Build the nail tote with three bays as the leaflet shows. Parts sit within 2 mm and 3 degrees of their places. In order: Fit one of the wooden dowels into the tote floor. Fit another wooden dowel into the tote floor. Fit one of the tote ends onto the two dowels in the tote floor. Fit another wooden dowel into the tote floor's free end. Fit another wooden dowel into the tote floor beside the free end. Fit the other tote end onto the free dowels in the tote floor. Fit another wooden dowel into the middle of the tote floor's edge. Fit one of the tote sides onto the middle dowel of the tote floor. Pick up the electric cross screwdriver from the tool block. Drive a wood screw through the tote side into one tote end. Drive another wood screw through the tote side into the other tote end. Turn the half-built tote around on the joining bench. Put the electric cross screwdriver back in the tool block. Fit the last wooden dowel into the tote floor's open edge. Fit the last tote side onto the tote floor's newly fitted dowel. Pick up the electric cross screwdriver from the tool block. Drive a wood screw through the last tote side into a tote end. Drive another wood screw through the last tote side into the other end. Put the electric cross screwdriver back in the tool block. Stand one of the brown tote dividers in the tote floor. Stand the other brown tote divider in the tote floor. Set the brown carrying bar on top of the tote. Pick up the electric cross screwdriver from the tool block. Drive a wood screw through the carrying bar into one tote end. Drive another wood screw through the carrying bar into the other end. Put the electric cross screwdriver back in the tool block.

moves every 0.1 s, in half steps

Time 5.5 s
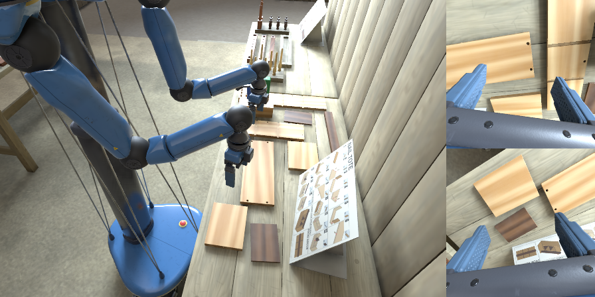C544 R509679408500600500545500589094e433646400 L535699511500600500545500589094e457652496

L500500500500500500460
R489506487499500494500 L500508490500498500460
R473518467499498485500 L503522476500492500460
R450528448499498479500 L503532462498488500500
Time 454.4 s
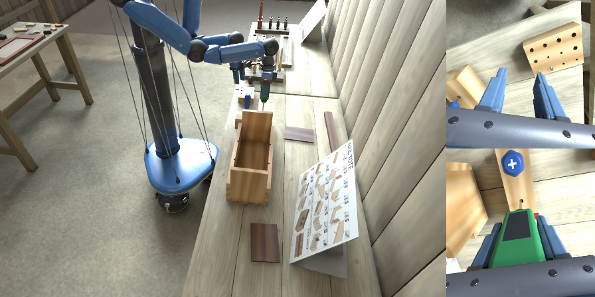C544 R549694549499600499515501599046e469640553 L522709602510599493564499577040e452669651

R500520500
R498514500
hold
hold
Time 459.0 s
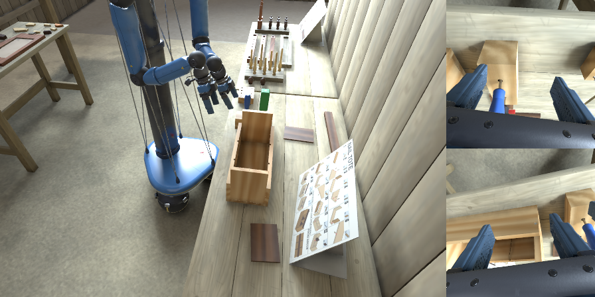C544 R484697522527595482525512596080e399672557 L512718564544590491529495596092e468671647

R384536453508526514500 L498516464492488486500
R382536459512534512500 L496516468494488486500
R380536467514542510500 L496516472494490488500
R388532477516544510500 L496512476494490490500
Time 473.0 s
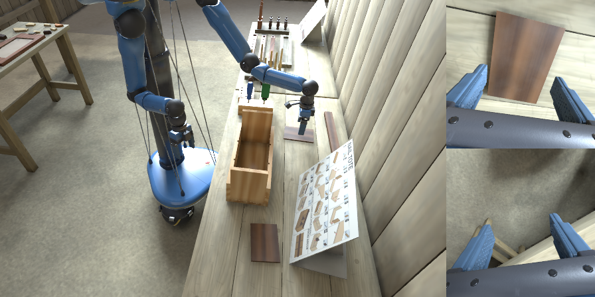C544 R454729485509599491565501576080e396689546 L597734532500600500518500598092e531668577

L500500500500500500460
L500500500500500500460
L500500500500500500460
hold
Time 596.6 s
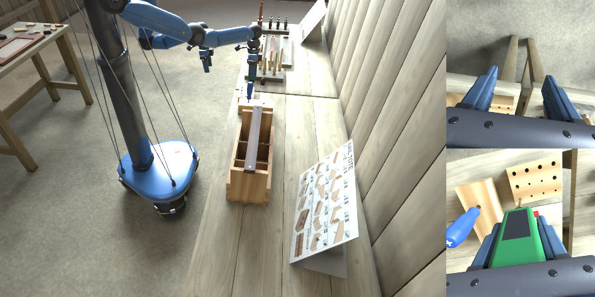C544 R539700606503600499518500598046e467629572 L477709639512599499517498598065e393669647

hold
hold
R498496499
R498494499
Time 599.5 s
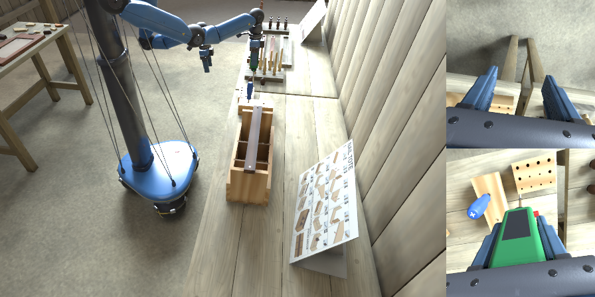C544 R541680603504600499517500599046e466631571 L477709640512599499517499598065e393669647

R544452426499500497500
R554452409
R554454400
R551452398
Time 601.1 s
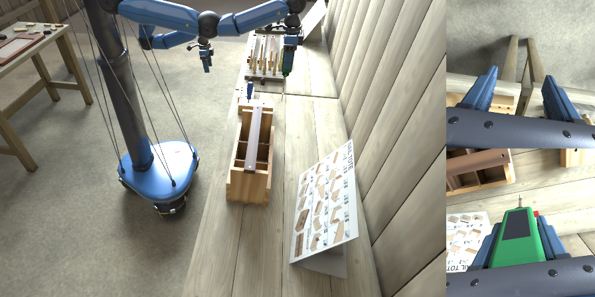C544 R563639518503600499518500598046e485602528 L477709639512599500517498598065e393669647

R498492492499500502500
hold
R501496503500500500500
hold
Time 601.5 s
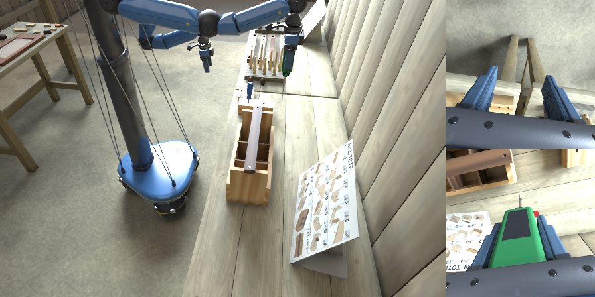C544 R564639518502600499518500598046e485601528 L477709640512599499517498598065e393669647

hold
hold
hold
B496499500
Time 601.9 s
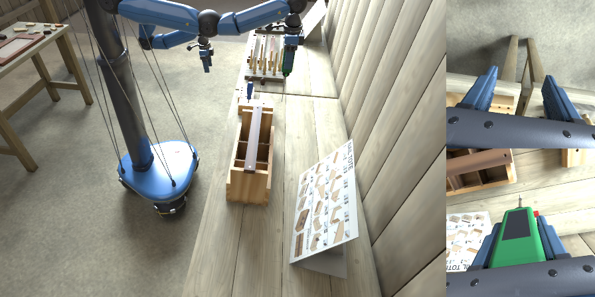C544 R563639517502600499518500598046e485601527 L477709639512599500517498598065e393669647

B484497500
B468494500
B456491499
B452490499
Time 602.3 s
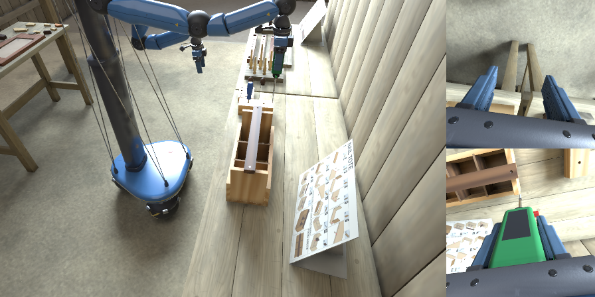C544 R550640517502600499518501598046e473601527 L464709639511599499517499598065e381669646

B456491499
B469494499
B487497500
hold
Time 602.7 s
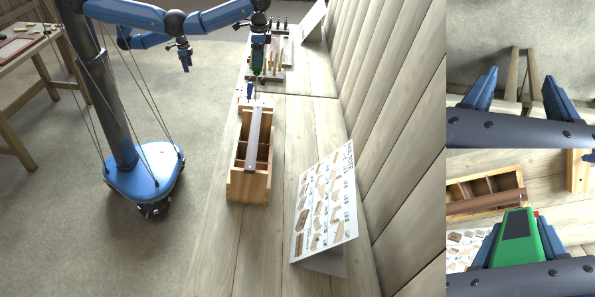C544 R534637516504600499518500598046e458601527 L449708638513599499517498598065e366669646

hold
hold
hold
hold
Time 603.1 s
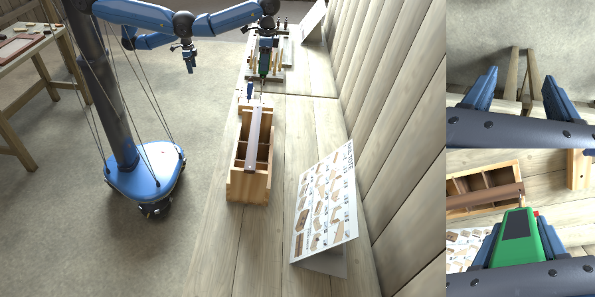C544 R539640517502600499518500598046e460601527 L453709639512599499517498598065e368669646

hold
hold
hold
hold
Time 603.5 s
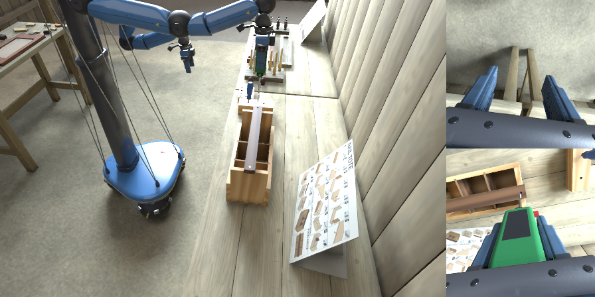C544 R537639517503600499518500598046e459601527 L451709639512599499517498598065e367669646

R509506500 B500500500
R504508500
R498512499
R497518501
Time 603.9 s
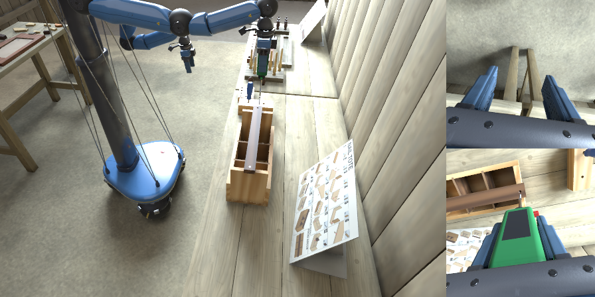C544 R538642516502600499518500598046e459600527 L451709639512599499517498598065e367669646

R499514502500498500500
hold
hold
hold
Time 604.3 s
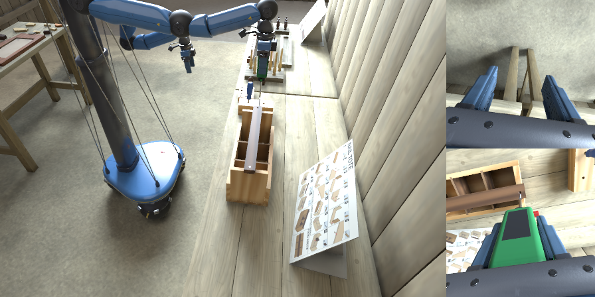C544 R539644517502600499517500599046e459601527 L452709639512599499517498598065e367669646

hold
hold
R496494500
hold
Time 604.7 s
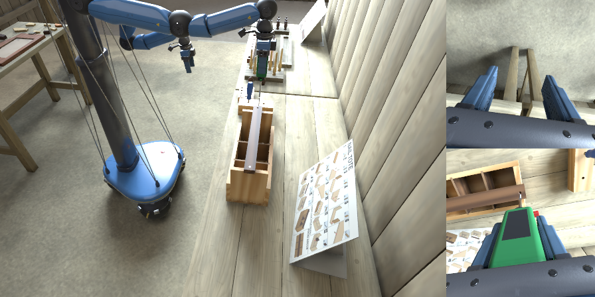C544 R538644517503600499517500599046e459601527 L451709639512599499517498598065e367669646

R498498499
hold
hold
hold
R495504502
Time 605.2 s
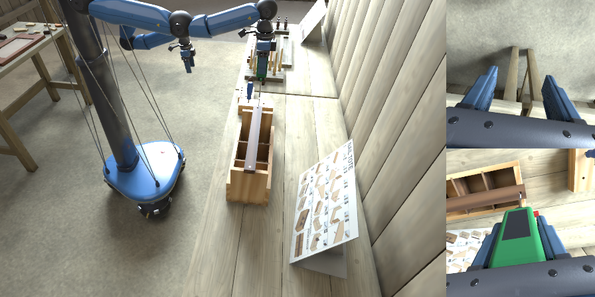C544 R538644516502600499517500599046e459601527 L451709639512599499517498598065e367669646

R492512502501502498500
R493516501
R498518499
R500518500
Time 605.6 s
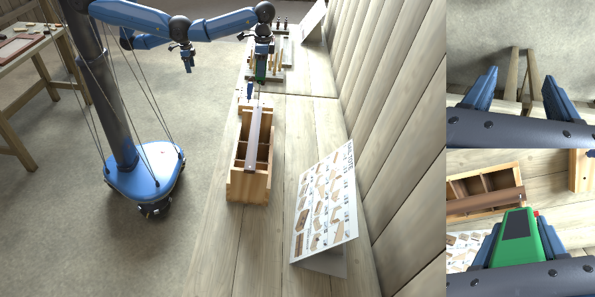C544 R537648516503600500518500598046e458606527 L451709639512599499517498598065e367669646

R499518502
R499518502
R499516502
R497508501
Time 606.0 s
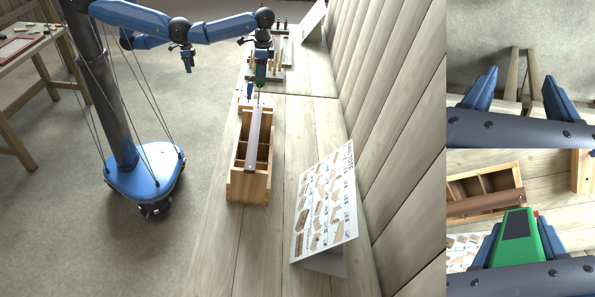C544 R537652517503600500518500598046e457607527 L451709639512599499517498598065e367669646

hold
R500504500
hold
hold
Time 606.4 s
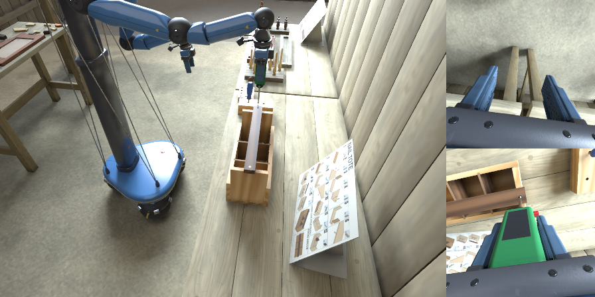C544 R537652517503600500518500598046e457607527 L451709639512599499517498598065e367669646

hold
R498508499
R498514499
R500520500
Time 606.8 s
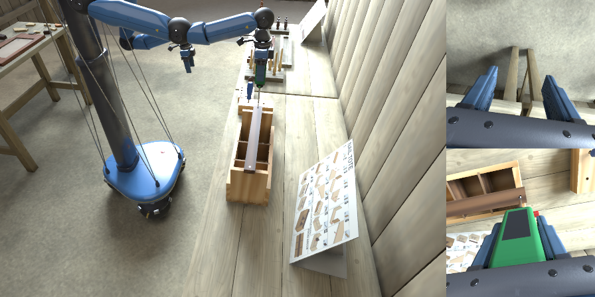C544 R537652517504600499518500598046e457608527 L451709639512599499517498598065e367669646

R500526500
R500526500501500503500
hold
hold
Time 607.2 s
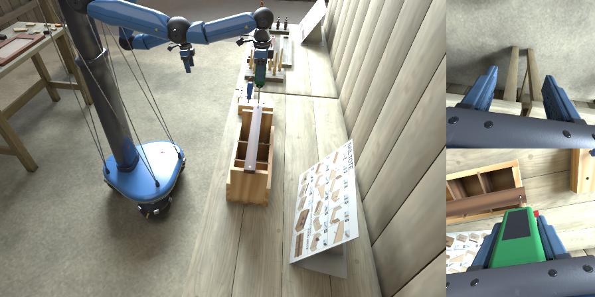C544 R537652517504600499517500598046e457607527 L451709639512599499517499598065e367669646

hold
R498528499
R500532500
R500534500
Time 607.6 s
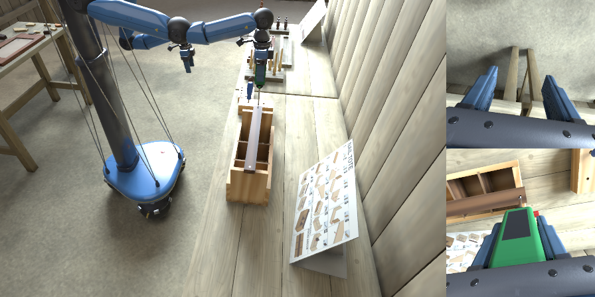C544 R537653517504600499517500598046e457607527 L451709639512599499517498598065e367669646

R500534500
R501536498
R501536498
R501538498
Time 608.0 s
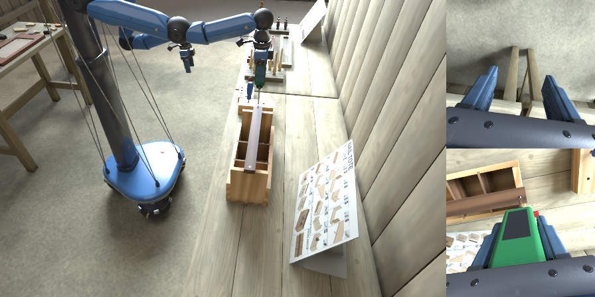C544 R537653517504600499517500599046e457607527 L451709639512599499517499598065e367669646

hold
R501538498
R501538498
R501540498
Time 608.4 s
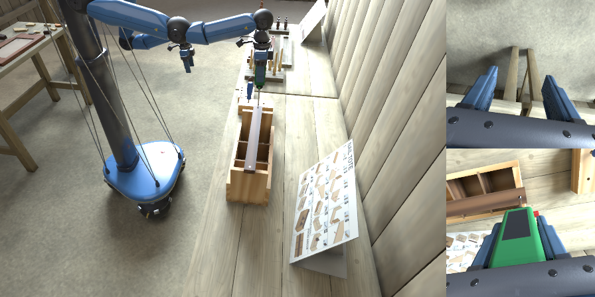C544 R537653517504600499517500599046e457607527 L451709639512599499517499598065e367669646

hold
hold
hold
R503540499
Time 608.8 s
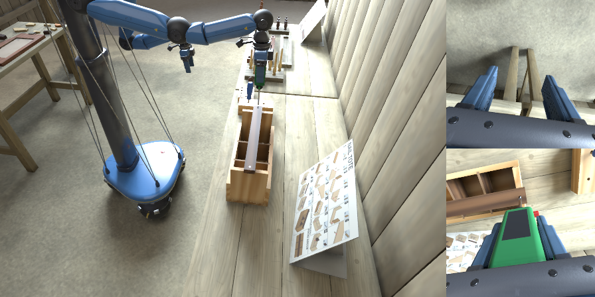C544 R537654517504600499517500599046e457608527 L451709639512599499517499598065e367669646

hold
hold
R501540498
hold
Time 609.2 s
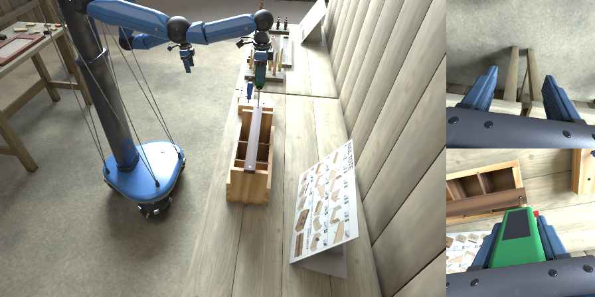C544 R537654517504600499517500599046e457607527 L451709639512599499517499598065e367669646

hold
R501540498
hold
hold
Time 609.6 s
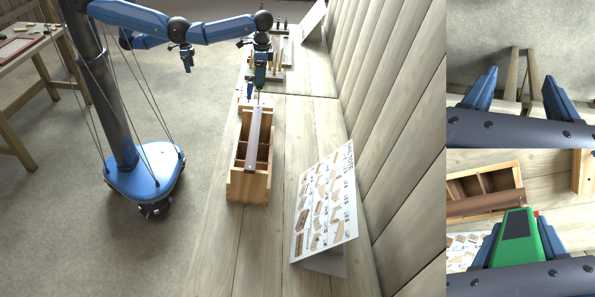C544 R537654517504600499517500599046e457608527 L450709639512599499517499598065e367669646

hold
R501540498
hold
hold
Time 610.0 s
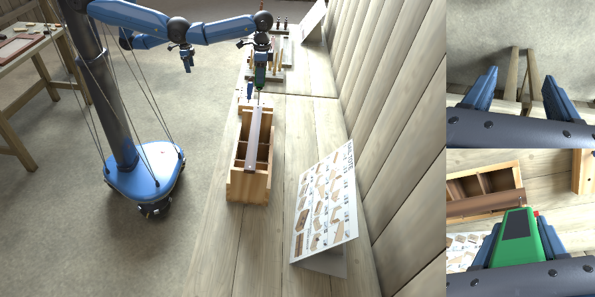C544 R537655517504600499517500599046e457608527 L451709639512599499517499598065e367669646

R501540498
hold
hold
R503540499
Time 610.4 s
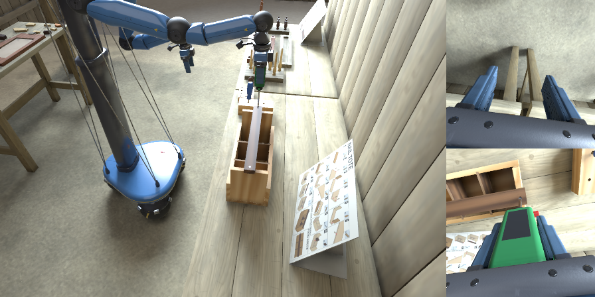C544 R537655517504600499516500599046e457608527 L451709639512599499517499598065e367669646

hold
R501540498
hold
R501540498
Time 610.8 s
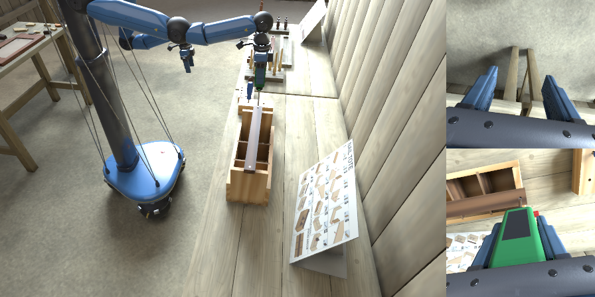C544 R537655517504600499516500599046e457608527 L450709639512599499517499598065e367669646

hold
hold
hold
R501540498
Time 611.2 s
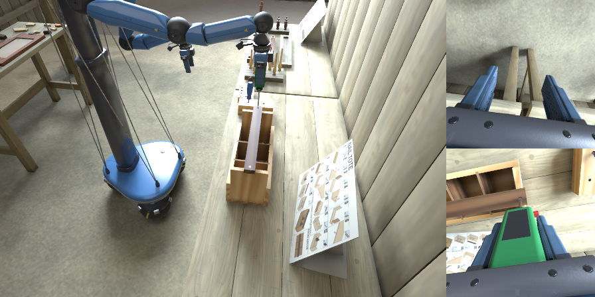C544 R537656517504600499516500599046e457608527 L451709639512599499517499598065e367669646

hold
hold
R501540498
hold
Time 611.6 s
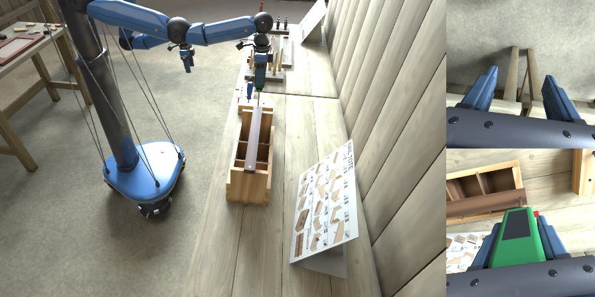C544 R537656517504600499516500599046e457608527 L451709639512599499517499598065e367669646

hold
R503540499
hold
hold
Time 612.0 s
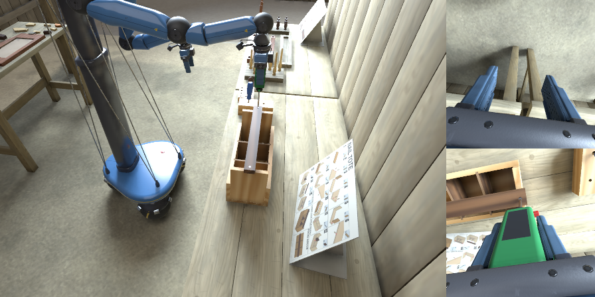C544 R537656517504600499516500599046e457607527 L450709639512599499517499598065e367669646

R501540498
hold
hold
hold
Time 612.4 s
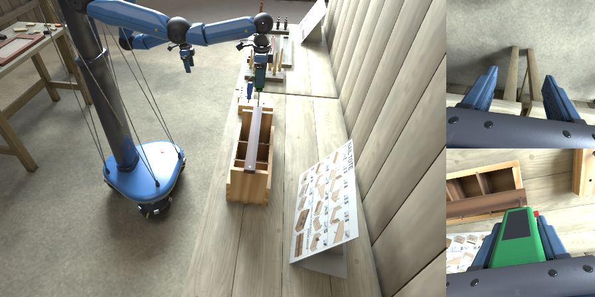C544 R537657517504600499516500599046e457608527 L451709639512599499517499598065e367669646

hold
R501540498
hold
hold
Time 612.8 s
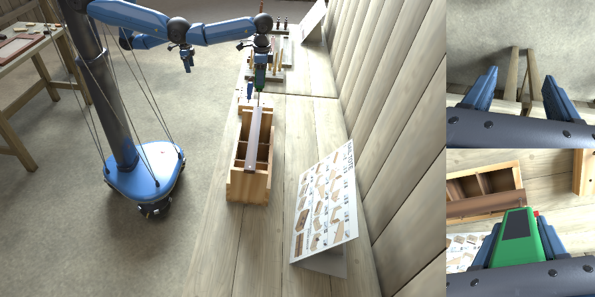C544 R537657517504600499516500599046e457608527 L450709639512599499517499598065e367669646

R501540498
hold
R503540499
hold
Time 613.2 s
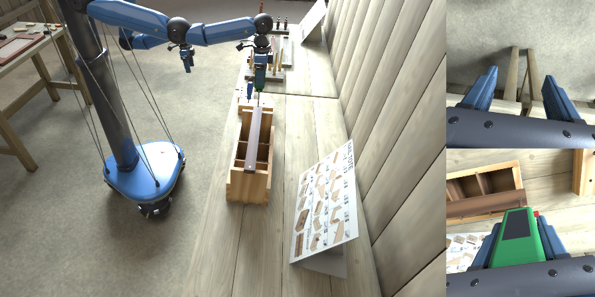C544 R537657517504600499516500599046e457608527 L450709639512599499517499598065e367669646

R501540498
R501540498
hold
R501542498
